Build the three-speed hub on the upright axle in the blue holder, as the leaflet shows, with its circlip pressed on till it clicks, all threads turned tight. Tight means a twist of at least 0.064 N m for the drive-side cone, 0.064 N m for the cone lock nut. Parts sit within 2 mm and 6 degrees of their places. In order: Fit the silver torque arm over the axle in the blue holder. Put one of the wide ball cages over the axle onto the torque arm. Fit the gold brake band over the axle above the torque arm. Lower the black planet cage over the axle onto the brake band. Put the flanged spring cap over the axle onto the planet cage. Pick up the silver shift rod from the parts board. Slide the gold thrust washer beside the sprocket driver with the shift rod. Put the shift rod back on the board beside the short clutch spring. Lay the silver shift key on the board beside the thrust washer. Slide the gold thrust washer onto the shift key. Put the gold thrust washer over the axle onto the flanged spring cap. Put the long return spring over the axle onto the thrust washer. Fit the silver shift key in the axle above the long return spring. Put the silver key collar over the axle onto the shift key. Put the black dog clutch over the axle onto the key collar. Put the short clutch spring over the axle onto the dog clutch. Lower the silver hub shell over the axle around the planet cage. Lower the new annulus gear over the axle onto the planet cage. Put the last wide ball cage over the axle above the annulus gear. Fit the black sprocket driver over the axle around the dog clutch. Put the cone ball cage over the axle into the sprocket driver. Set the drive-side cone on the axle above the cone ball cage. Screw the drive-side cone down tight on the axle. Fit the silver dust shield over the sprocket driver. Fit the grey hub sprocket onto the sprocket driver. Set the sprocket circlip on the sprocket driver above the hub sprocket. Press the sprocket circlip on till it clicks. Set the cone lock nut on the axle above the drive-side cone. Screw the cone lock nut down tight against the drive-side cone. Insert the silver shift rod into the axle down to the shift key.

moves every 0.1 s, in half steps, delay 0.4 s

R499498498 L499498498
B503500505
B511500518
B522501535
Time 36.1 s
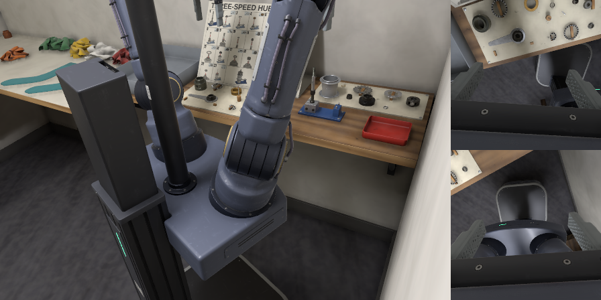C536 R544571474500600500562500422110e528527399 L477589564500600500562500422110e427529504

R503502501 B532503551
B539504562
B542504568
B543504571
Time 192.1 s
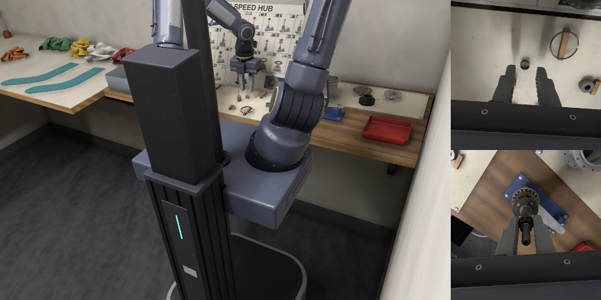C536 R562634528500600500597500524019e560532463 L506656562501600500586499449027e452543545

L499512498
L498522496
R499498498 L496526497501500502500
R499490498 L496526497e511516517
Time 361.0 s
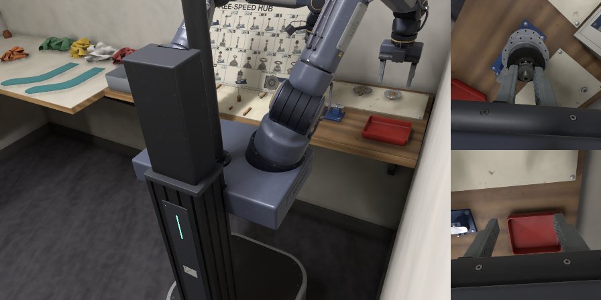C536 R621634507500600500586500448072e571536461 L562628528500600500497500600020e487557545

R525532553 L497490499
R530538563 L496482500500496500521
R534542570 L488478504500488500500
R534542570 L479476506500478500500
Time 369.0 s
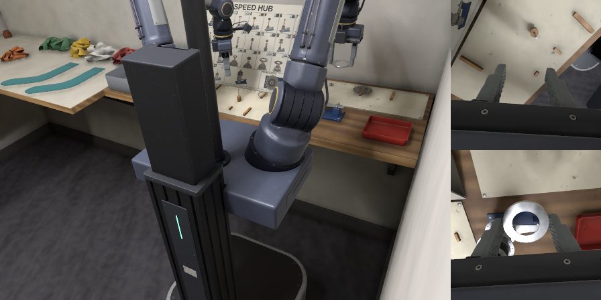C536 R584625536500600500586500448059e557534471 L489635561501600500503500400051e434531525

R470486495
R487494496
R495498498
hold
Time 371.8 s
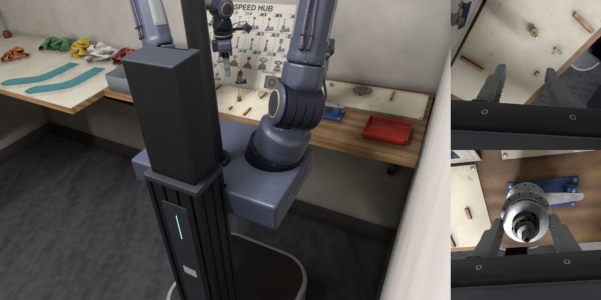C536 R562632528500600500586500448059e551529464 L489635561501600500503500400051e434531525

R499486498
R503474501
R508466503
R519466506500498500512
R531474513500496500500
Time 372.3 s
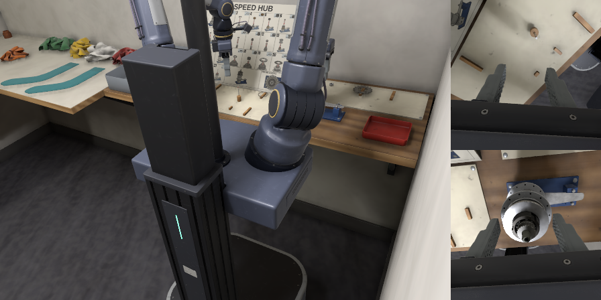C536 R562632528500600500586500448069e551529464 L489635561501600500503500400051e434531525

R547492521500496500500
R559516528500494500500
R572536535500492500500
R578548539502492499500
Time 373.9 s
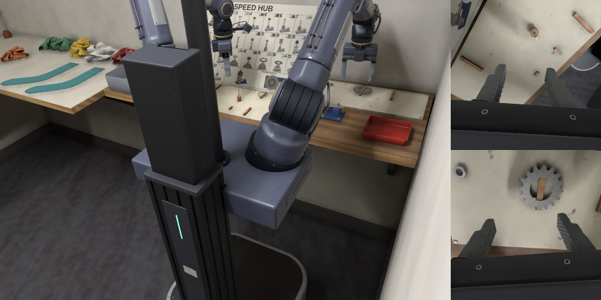C536 R608650551500600499593500463081e572555492 L489635561501600500503500400051e434531525

hold
hold
hold
R497504499500498500500
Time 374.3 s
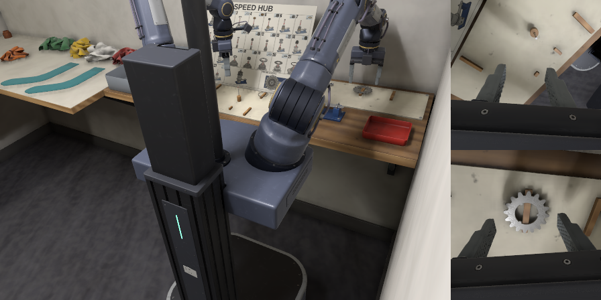C536 R615655555500600500594500465081e576562496 L489635561501600500503500400051e434531525

R496512497
R498522496
R498528496500498500500
R499526498
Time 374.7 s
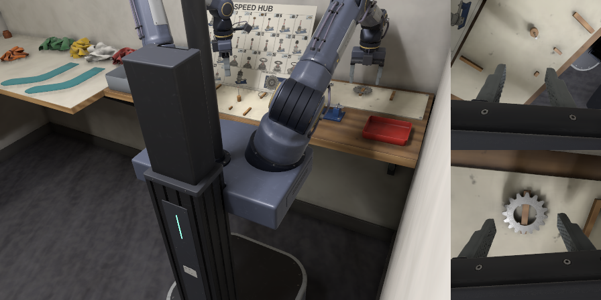C536 R616655555500600500594500465081e576563496 L489635561501600500503500400051e434531525

R497520499
R499512498
R499506498
R499502498
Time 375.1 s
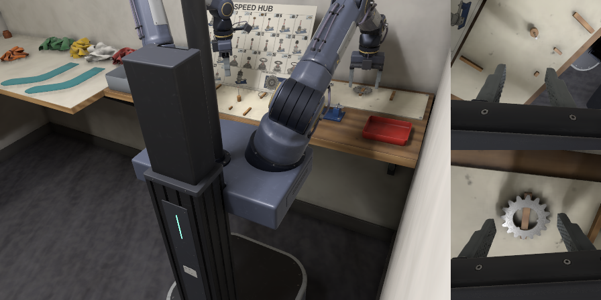C536 R615660555500600500594500466081e577564497 L489635561501600500503500400051e434531525

R499500498
R499498498502500499460
R499498498502500499460
R499498498500500500460
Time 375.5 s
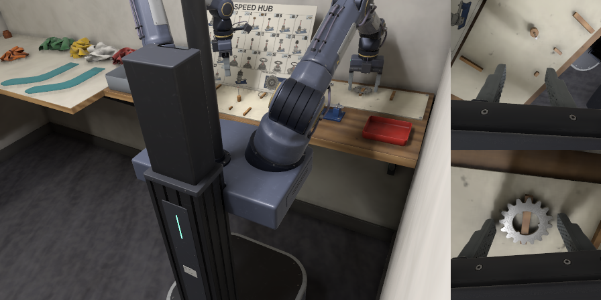C536 R615663555500600500594500466081e577566498 L489635561501600500503500400051e434531525

hold
R499498498500500500460
R499498498500500500490
R499496498500500500490
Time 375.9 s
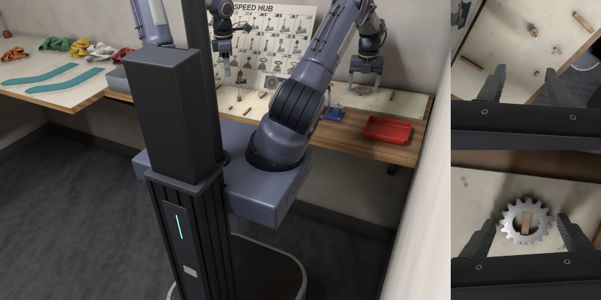C536 R615663555500600501594500466078e577565497 L489635561501600500503500400051e434531525

R499490498500500500490
R495478496500498500500
R488464495500496500500
R475450490500490500500e478464487
R461436486500484500500
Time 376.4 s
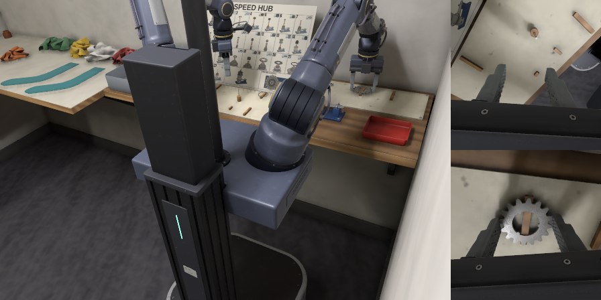C536 R615663555500600500594500466067e577566498 L489635561501600500503500400051e434531525

R445428481500476500500
R431428475500470500500
R418428472500466500500
R415430469500464500500
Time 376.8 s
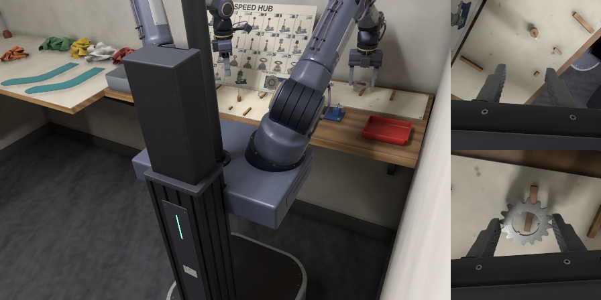C536 R612655554500600500596500471067e575561496 L489635561501600500503500400051e434531525

R415432469498462501500
R410430469498462501500
R410432469498462501500
R411436467500462500500
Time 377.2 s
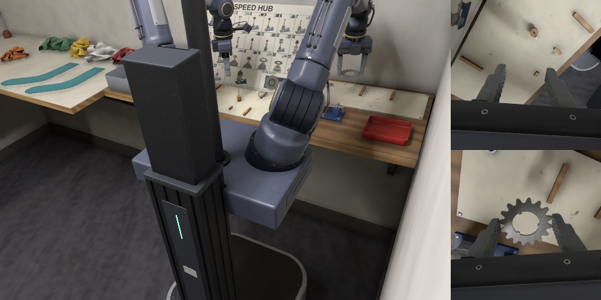C536 R598640549500600501600500492067e568548487 L489635561501600500503500400051e434531525

R412444468500462500500
R415456469500464500500
R421468473498466501500
R434480475498472501500
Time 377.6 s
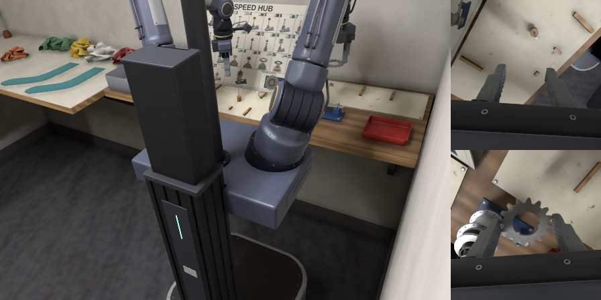C536 R580627543500600500598500519067e561537475 L489635561501600500503500400051e434531525

R452490482500480500500
R469496487500486500500
R482498491500492500500
R491498496
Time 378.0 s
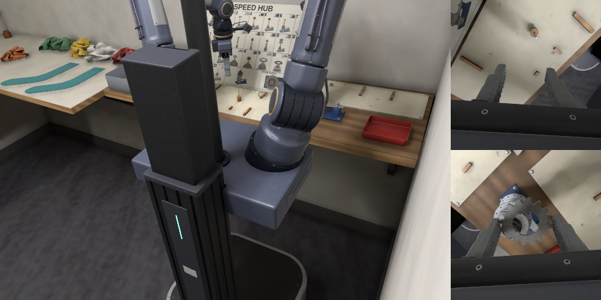C536 R564619537500600500590500543067e557531465 L489635561501600500503500400051e434531525

hold
hold
hold
R504502491
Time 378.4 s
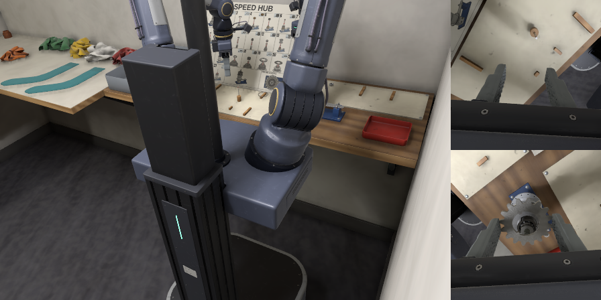C536 R558618535500600500586500550067e556530462 L489635561501600500503500400051e434531525

R509506482
R515516472
R518526469
R517536471
R511536481500502500500
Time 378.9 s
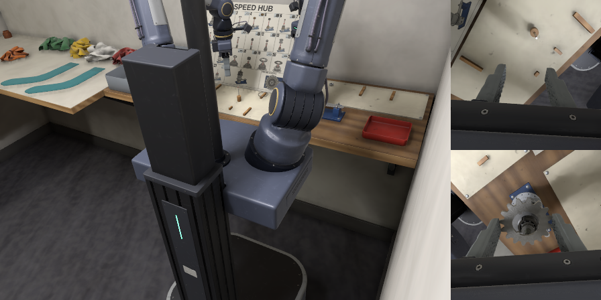C536 R558619534500600500586500550067e556530462 L489635561501600500503500400051e434531525

R505534488
R502528495
R501522497
R499518498
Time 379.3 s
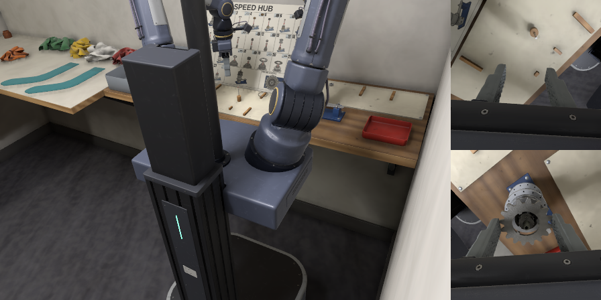C536 R561625529500600500586500550067e557530459 L489635561501600500503500400051e434531525

R499512498
R499506498
R499502498
hold
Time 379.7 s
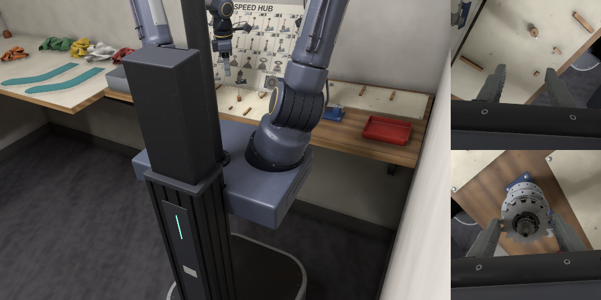C536 R562630528500600500587500550067e558531461 L489635561501600500503500400051e434531525

hold
R499500498500500500511 L504500498500506500500
L511504499500514500500
L521508501501528502500
R499498498 L528512502501540502500
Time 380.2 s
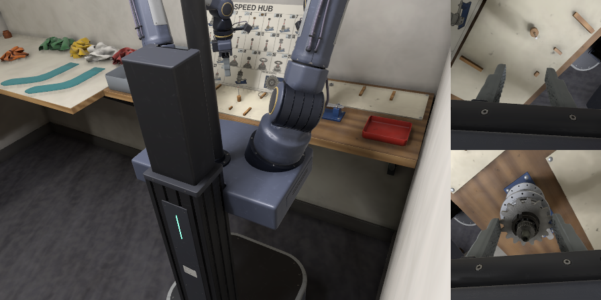C536 R562632528500600500587500550067e558531462 L489635561501600500503500400051e434531525

R499490498 L538514501500554500500
R499478498 L546518501500566500500
R501462497 L550522501500572500500
R504450495500502500460 L553522502500576500500
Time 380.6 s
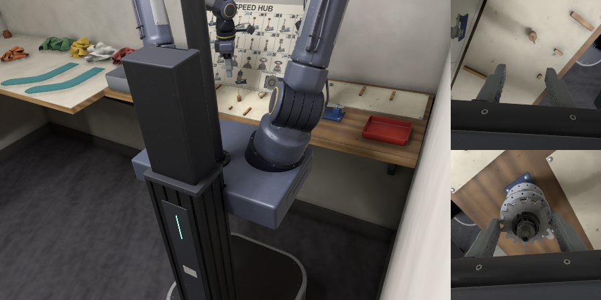C536 R562632528500600500587500550076e558531462 L492636561500600500490500401051e436532527

R518446491500506500460 L555522503500576500500
R533452485500512500460 L555522503502576499500
R553470480500518500500 L555522501501574497500e530534545
R566490475500524500461 L553522502499574498500
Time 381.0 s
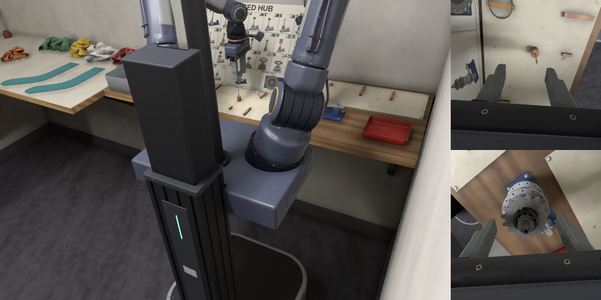C536 R562625528500600500587500549078e558530459 L502641562500600500440500420051e444537537

R581510470500528500500 L547528503500568500500
R593524466500532500500 L543532501500562500500
R596532464500534500500 L534534501502548499500
R596532464500534500500 L523532502502534499500
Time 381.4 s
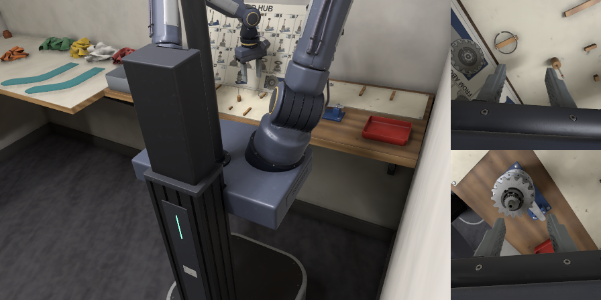C536 R570619525500600500591500541047e558529454 L512645563500600500410500456051e450541543

R598532463499534498500 L513526500502520499500
R596530464499534498500 L505518497500510500500
R592530464499534498500 L499510498
R588528466502532499500
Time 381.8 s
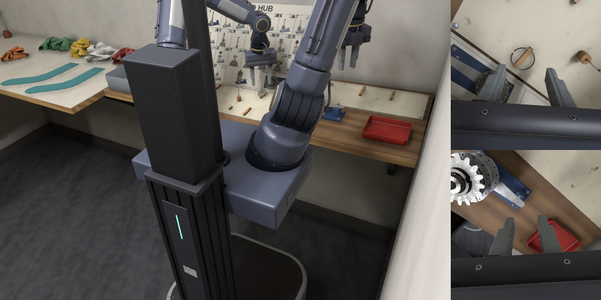C536 R589624519499600500598501519029e562530453 L521652564500600500400500495051e456548551

R579524471502528499500e523518524
R564518476500522500500
R542512485499514498500
R526508489499510498500
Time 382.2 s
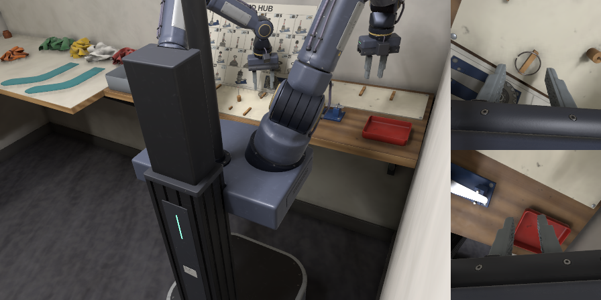C536 R608630512500600500600500495029e567533456 L522656564500600500400500502051e459551553

hold
hold
R497498499
hold
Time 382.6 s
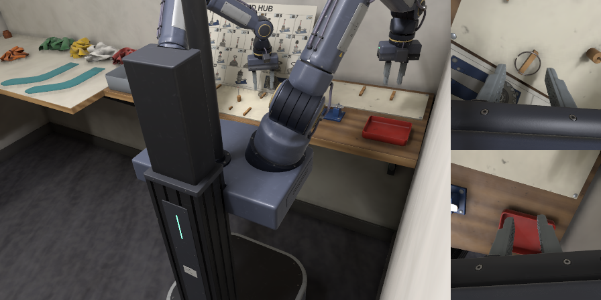C536 R620634508500600500598500481029e571536460 L522656564500600500400500501051e459551553

R499498498
hold
hold
L498500501
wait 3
L496504497
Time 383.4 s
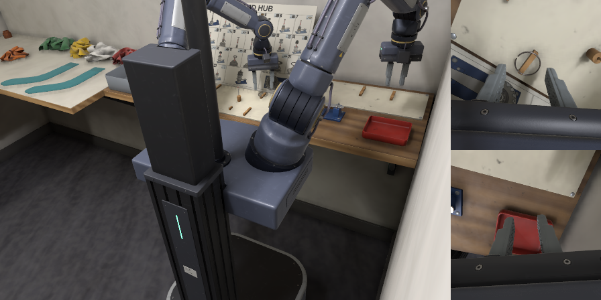C536 R621634508500600500598500480029e572537460 L522656564500600500400500501051e459551553

L496510497
L496520497
L496524497499500498500
L496522497
L495518498
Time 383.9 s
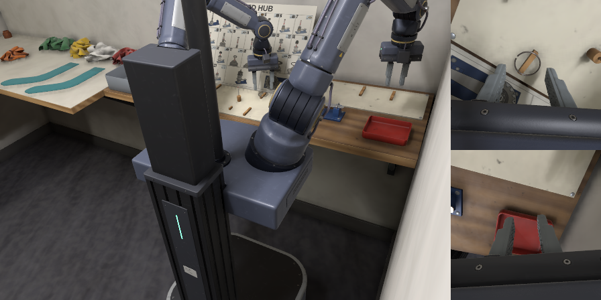C536 R621634508500600500598500480029e572537460 L522657564500600500400500501051e459552553

L497512499
L497506499
hold
hold
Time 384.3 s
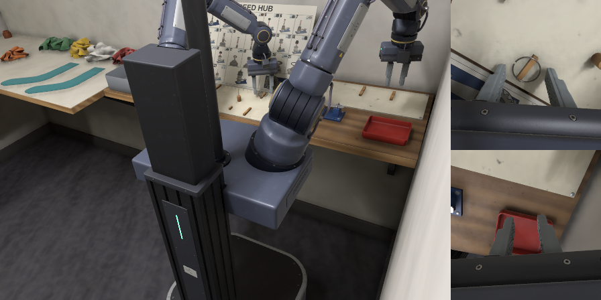C536 R621634508500600500598500480029e572537460 L521661563500600500400500501051e460553555

hold
L499498498502500499460
L499498498502500499460
L499498498500500500460
hold
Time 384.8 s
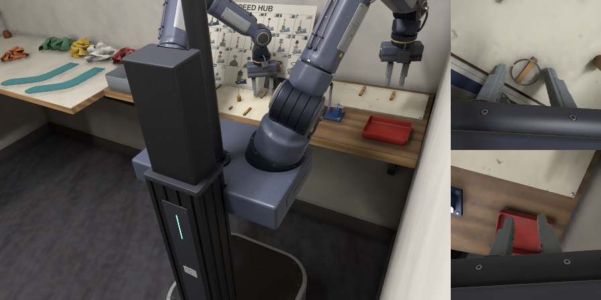C536 R621634508500600500598500480029e572537460 L521662563500600500400500501051e460554555

L498500501500500500460
L497500499500500500490
L497496499500500500490
L497492499500500500490
